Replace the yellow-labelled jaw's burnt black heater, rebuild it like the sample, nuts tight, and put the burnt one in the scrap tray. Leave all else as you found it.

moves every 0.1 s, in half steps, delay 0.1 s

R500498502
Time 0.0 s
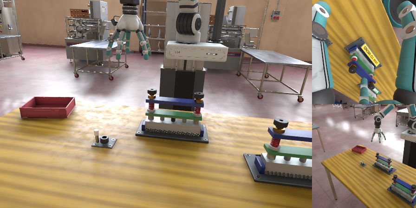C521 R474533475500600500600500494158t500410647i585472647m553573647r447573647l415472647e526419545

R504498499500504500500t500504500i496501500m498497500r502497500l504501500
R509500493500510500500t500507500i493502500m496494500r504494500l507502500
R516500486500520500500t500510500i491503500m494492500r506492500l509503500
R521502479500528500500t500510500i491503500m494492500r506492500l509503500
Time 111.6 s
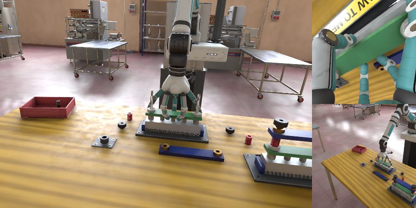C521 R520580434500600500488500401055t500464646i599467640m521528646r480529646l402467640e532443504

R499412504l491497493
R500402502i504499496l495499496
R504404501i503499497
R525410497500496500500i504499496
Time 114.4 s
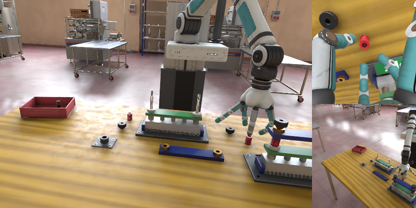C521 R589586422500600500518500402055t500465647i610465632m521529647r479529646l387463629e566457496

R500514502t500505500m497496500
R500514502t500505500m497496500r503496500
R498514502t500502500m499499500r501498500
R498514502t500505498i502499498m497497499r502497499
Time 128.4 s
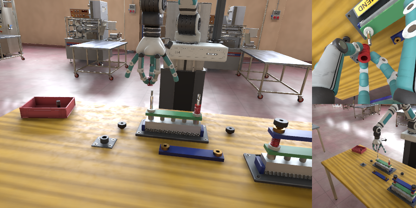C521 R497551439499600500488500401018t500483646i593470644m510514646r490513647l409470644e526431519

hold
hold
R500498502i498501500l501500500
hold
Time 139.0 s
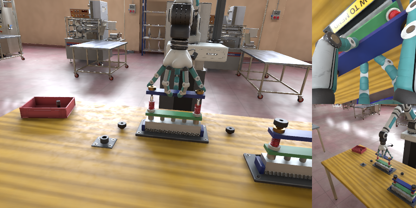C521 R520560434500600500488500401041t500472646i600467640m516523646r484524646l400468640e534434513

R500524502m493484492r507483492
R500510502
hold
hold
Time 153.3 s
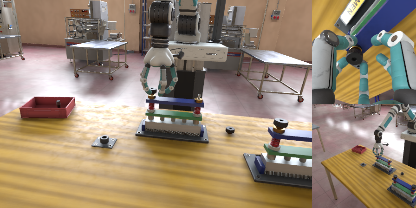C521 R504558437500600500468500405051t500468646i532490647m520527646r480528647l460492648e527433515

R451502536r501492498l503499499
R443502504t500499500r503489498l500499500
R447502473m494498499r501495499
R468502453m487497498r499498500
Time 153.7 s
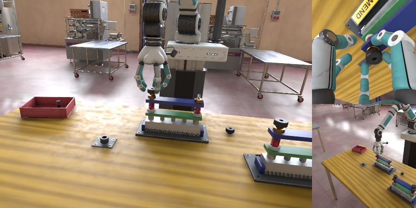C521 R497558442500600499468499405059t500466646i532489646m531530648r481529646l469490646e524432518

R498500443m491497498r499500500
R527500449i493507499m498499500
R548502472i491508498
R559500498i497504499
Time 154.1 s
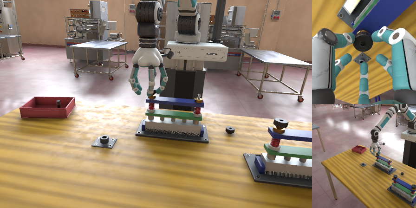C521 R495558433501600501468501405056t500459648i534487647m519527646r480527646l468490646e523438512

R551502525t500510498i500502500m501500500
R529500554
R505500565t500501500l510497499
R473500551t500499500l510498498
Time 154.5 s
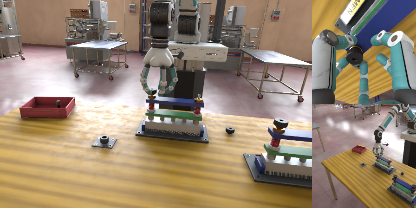C521 R504558437500600500468500405051t500467646i531490646m520527646r480528647l460492648e527434515

R449502535r501492498l503499499
R443502504r503489498
R449502475r500495499
R475502460m487496498r499498500
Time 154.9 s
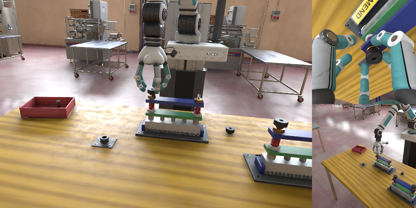C521 R497558442500600499468499405059t500466646i532490646m531530648r481529646l468490646e524432518

R506500456m492497499
R511500467i495506499m498499499
Ri495507498m501500500
R500498500t500501500i496505499
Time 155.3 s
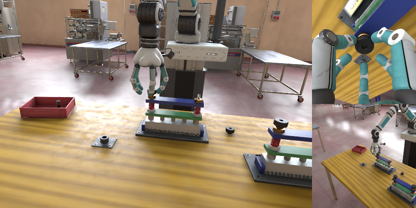C521 R495559435501600500468501405051t500465646i534487647m519527646r480527646l468490646e523437513

hold
R503498496t500502500i496505499
R517498482
R536498475t500503500
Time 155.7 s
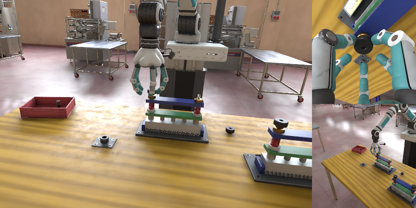C521 R496559435500600500468500405053t500464647i532490647m520527646r480527646l468490646e523437512

R549498495i501499500
R547500525t500509498i502497501
R527500552l505498500
R505500565t500500499l510497499
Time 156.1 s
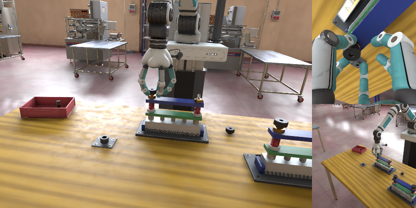C521 R503559434500600500468500405051t500467647i531491646m520527646r480527646l458494647e527435513

R473500553t500498500l511498499
R451502536r501492499l503499500
R443502504r503488498
R447500475r501495499l499499500
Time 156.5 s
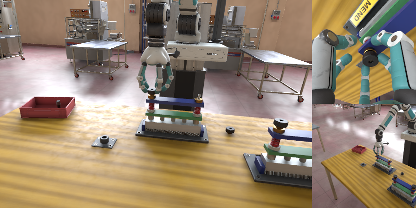C521 R499559443500600499468499405057t500466646i532490647m526528647r480531647l469490647e526431518

R466502451m488498499r499498500l499500500
R496500443m489497498r499500500
R527500449i496511499m496500500
R547500464i497518499m499501500
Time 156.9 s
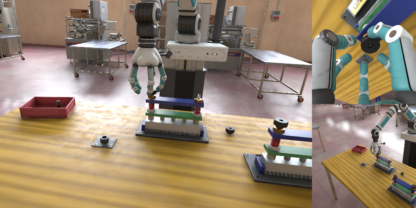C521 R494559436501600501469501405051t500466646i534474647m521527646r480527646l468489647e522437513

R561500496t500505499i496511498
R561500523t500510498i499502499
R533498551i500499500
R505500565t500501499l510494498
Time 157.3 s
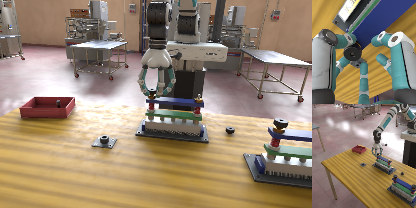C521 R503559434500600500469500405052t500465647i531492646m520527646r480527646l458496648e527435513

R474500559t500499500l514487498
R450502538i501499500r500494499l506496499
R438502508r494486499l501499500
R445500476r496489499l499501501
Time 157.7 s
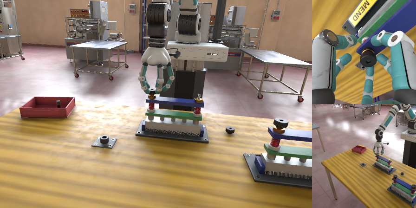C521 R500559443500600499469499405057t500466646i532490646m524528647r485537647l469489646e526432518

R466502453m487501499r497496500
R492500442m483503499r498499500
R525500449i497509500m494500500
R547500464i498519500m499500500
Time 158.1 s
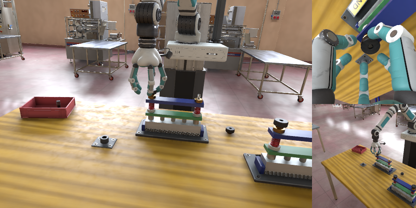C521 R494559436501600501469501405051t500466646i533473646m520527646r480527646l468489647e522437513

R559500494i497515499
R566500521t500508498i499503499m502500500
R536498547i501499500
R506500561t500501500l509497498
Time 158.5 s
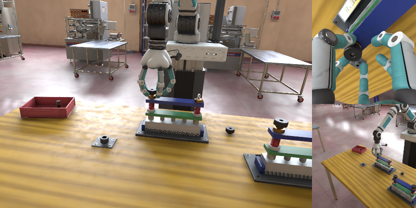C521 R503559434500600500469500405052t500465646i531492646m519527646r480527646l458495648e527436513

R478498531l514492498
R461500493r500494499l506496498
R468502483r495490499l502497500
Rl499499500
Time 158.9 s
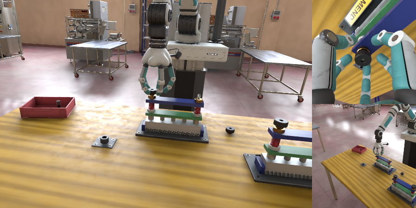C521 R501559438500600500469500405053t500466646i532490646m520527646r482531647l468491646e526434515

R498498502r499499500
hold
Rt500501500i499500500m499499500r501500500l501500500
R500498502500504500500t500505500i496501500m497497500r503497500l504501500
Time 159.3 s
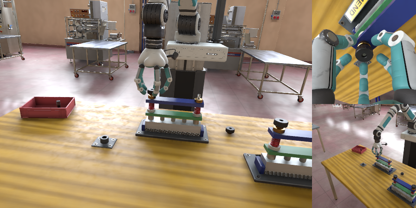C521 R499559438500600500468500405052t500466646i532490646m520527646r480527646l468490646e525435514

R500496502500506500500
Rt500505500i496501500m497496500r502497500l504501500
Rt500505500i496501500m497496500r502497500l504501500
Rt500505500i496501500r502497500l504501500
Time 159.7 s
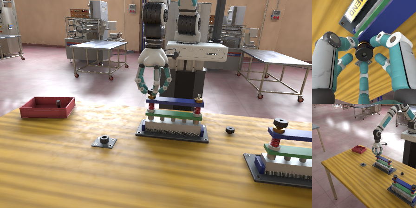C521 R499559437500600500465500406043t500471646i529491646m518524646r482524646l471491646e525435515

Rt500505500i496501500m497496500r502497500l504501500
Rt500505500i496501500m497496500r503497500l504502500
R500498502500508500500t500505500i496501500m497496500r503497500l504502500
R500498502500544500500t500499500i496501500m497496500r503497500l504502500
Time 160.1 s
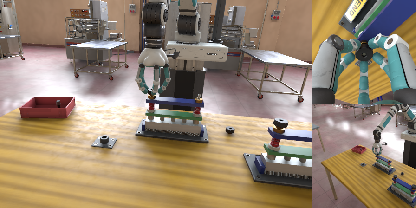C521 R499559437500600500465500406033t500477647i524492646m514520647r485521646l476492646e525435515

R498500500500584500500i496501500m500500499r502496500l504501500
R498500500500602500500t500499499i500501500r501498500l502500500
R500500502500604500500t500513495i487506493m490489493r506489494l514502493
R500498502500604500500t500523489i476512484m483477484r513479485l526504484
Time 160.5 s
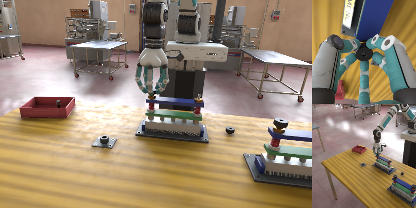C521 R499559437500600500423500436031t500476647i521490647m515519646r488519647l477495647e525435514

R500498502500606500500t500530481i466517472m476469472r519469473l536506472
R500498500500608502500t500532477i463520466m472467465r519465467l541504467
R498496500498608502500i464523467m469470466r514463470l539498470
R498494498498606502500t500531478i465526467m465473466r510462471l538493471
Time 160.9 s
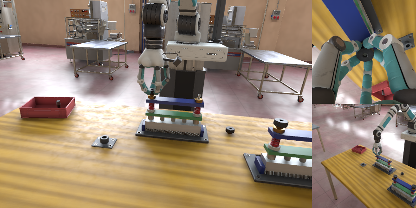C521 R499560438500600501400500508027t500480646i518485645m520512645r497521644l482502644e525435514

R497494495500608500500i467529467m461475466r506461471l537489472
R495494495500586500500i469532468m459478466r504460471l537484472
R494494497500544502500t501530479i470533468r503459471l538483472
Rt501530479i471535468m457480466r502458471l538479472
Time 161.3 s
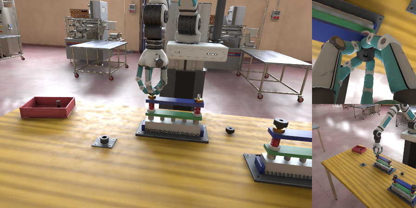C521 R500560438501600500430501571028t500480645i515483644m523508644r501521643l483505643e525435514

Rt501530479i472536468r500457470l539476471
Rt502530479i473538467m456481465l539473470
Rt501516491i477522481m472485482r506473483l528490483
Rt500501500i499500500m500499500r501500500l501500500
R494496499t500499500i501500500m500501500r499500500l499500500
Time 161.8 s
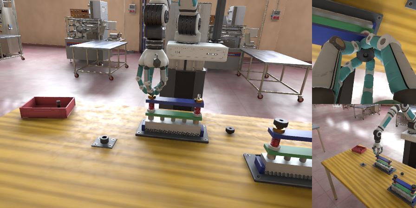C521 R500560438500600500433500574028t500480645i515483644m523509644r501521643l483506643e525435514

R492496497m499501500r498500500
Rt500500499i501502500m499501500r498500500l500498500
Rt500500499i502501500m500502500l500498499
Rt500496499i506501500m502505500r496503500l497495499
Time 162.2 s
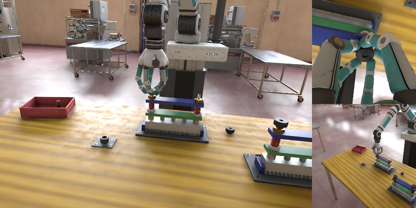C521 R499560438500600500434500575032t500477646i515481644m524509644r500524644l480507644e525435514

Rt500493499i511501501m499510501r491506501l492490501
R498486502t500492500i512507502m496511502r487502502l490488502
R500470502t500496501i508507502m495509502r489500503l491484503
R512454504500492500500i504506501m496506501r491498502l497491502
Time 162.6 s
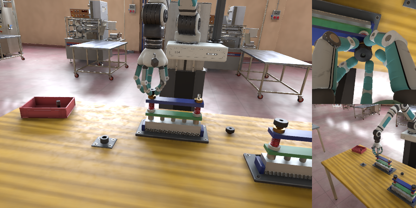C521 R499559437500600500435500576042t500470645i525484645m523518645r492527645l473499644e525435515

R530442504500478500500t500501501i501503501r495498501l501496502
R554444503500466500500m498502500r497499500
R574462504500462500500l502501500
R586480504500462500500i500501500r499500500
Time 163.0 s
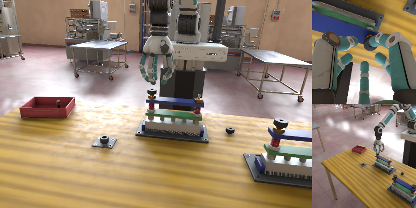C521 R505548438500600500424500565044t500470647i528490647m518524646r483525646l470490647e529430520

R590492504500462500500
R592500507500462498500
R590508506500462498500
R588514504500460500500
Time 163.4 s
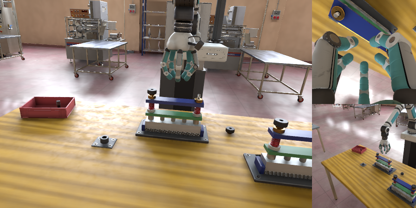C521 R525546438500600500409500541044t500470647i529491647m518524646r483524646l471491646e537427523

R588520504500460500500
R586524506500462498500
R584528506500462498500
R582534505500462498500
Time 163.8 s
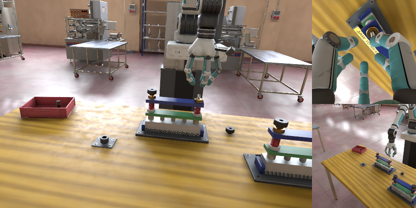C521 R544550439499600500401499512044t500470647i529491647m518524646r483524646l471491646e544427522

R580540505500462498500
R576546504500462498500
R570552504500462500500
R564558503498462500500
